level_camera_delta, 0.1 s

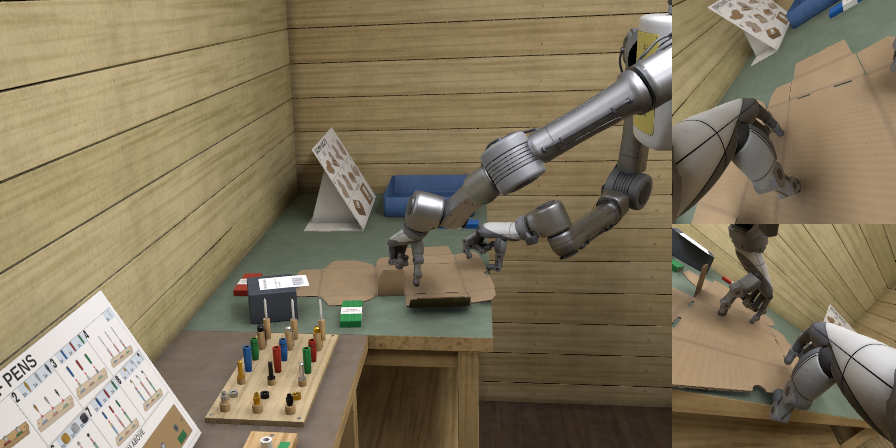R 339 693 1993, -38 90 22, -78 -44 45, 27, tips 14 19 124, 17 78 124, 7 47 81, -11 43 72. L 153 702 1949, -1 100 0, 43 1 -90, 49, tips 11 -5 133, 16 -94 135, 6 -47 78, -11 -44 69. Base. Camera 720, -1 27 96, 100 5 0

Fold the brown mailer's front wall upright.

R492487500500500501485t502511498i500500500m500500501r500500500 L501510498499500499497t500497500i500499500m500500501r500500500 B500500500
